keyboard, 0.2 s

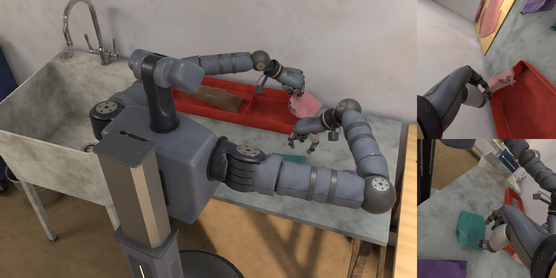R 248 1024 1033, -10 99 4, -91 -10 39, 26, tips 15 18 125, 15 75 126, 7 43 74, -10 40 66, -21 39 59. L 274 1018 1316, 27 90 34, -92 13 38, 0, tips 15 -39 123, 17 -55 124, 7 -45 63, -10 -43 56, -22 -42 51. Base. Camera 1141, -4 68 73, 100 6 0

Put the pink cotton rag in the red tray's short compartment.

L> a7 f7 w3 l1
